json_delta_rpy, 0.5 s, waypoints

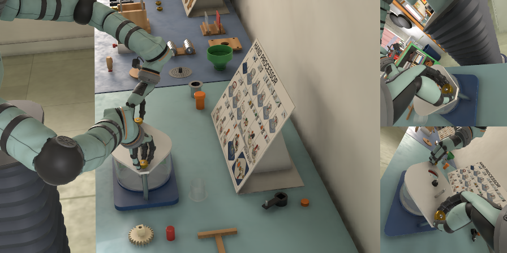R 413 -102 139, -2 -1 -100, 63 78 -2, 20, tips 13 22 104, 20 54 105, 5 56 105. L 414 107 139, 0 0 -100, 63 78 0, 20, tips 13 -23 104, 20 -55 105, 6 -55 105. Base. Camera 401 -1394 1082, 9 83 -55, 99 -13 -4

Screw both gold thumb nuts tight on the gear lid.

{"right": {"position": {"x": 3.0, "y": -1.3, "z": -0.3}, "rotation": {"roll": 0.3, "pitch": -0.6, "yaw": -62.3}, "grip": 0.06, "thumb": {"thumb_x": -0.5, "thumb_y": 11.9, "thumb_z": -3.1}, "index": {"index_x": -1.2, "index_y": -6.9, "index_z": -2.2}, "middle": {"middle_x": -0.8, "middle_y": -6.5, "middle_z": -2.3}}, "left": {"position": {"x": -0.4, "y": -0.3, "z": -0.5}, "rotation": {"roll": 0.3, "pitch": 0.0, "yaw": -61.5}, "grip": 0.07, "thumb": {"thumb_x": 1.1, "thumb_y": -13.5, "thumb_z": -3.8}, "index": {"index_x": -1.0, "index_y": 6.6, "index_z": -1.8}, "middle": {"middle_x": -0.6, "middle_y": 8.0, "middle_z": -2.8}}, "base": {"forward": 0.1, "left": -0.1, "turn_left": 0.0}}
